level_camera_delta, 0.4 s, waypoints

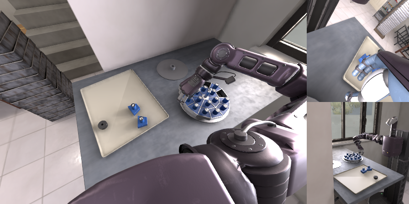R 145 376 253, 0 100 2, -85 1 -52, 30, tips 12 18 105, 20 61 105, 5 61 105, -8 34 56, -18 33 50. Base. Head -20 57. Camera 509, 0 84 54, 100 0 0

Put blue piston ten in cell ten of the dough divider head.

R424501479499451500499t500500500m500500500r500500500l500500500 B500500500
